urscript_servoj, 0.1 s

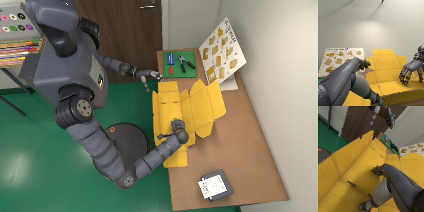R joints 28 38 -47 89 79 -63 -63, 458 -146 865, 1 2 -100, 4 100 2, 96, tips 15 -10 122, 21 106 124, 4 106 125, -13 106 122, -28 104 102. L joints -36 30 -13 122 -5 5 56, 367 131 972, 50 -66 -56, -80 -11 -59, 96, tips 15 12 123, 21 -106 124, 4 -106 125, -13 -107 121, -28 -103 103. Torso joints 830. Base. Camera 360 -575 1901, 2 51 -86, 99 -10 -4
servoj([0.4827, 0.6716, -0.8186, 1.5609, 1.3852, -1.1043, -1.1025]) # right
rq_move(0) # right
set_thumb([0.015, -0.010, 0.122]) # right
set_index([0.021, 0.106, 0.124]) # right
set_middle([0.004, 0.106, 0.125]) # right
set_ring([-0.013, 0.106, 0.122]) # right
set_little([-0.028, 0.104, 0.102]) # right
servoj([-0.6206, 0.5193, -0.2230, 2.1351, -0.0798, 0.0916, 0.9687]) # left
rq_move(0) # left
set_thumb([0.015, 0.012, 0.123]) # left
set_index([0.021, -0.106, 0.124]) # left
set_middle([0.004, -0.106, 0.125]) # left
set_ring([-0.013, -0.107, 0.121]) # left
set_little([-0.028, -0.103, 0.103]) # left
set_torso([0.830])
set_base([0.000, 0.000, 0.0000])

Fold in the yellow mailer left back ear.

servoj([0.4869, 0.6621, -0.8334, 1.5415, 1.3699, -1.1146, -1.0977]) # right
rq_move(27) # right
set_thumb([0.015, -0.008, 0.123]) # right
set_index([0.020, 0.106, 0.124]) # right
set_middle([0.006, 0.102, 0.127]) # right
servoj([-0.5571, 0.6208, -0.1650, 2.1410, 0.0871, -0.0775, 1.1255]) # left
set_middle([0.004, -0.106, 0.126]) # left
set_little([-0.028, -0.105, 0.102]) # left
set_base([0.000, 0.000, 0.0001])
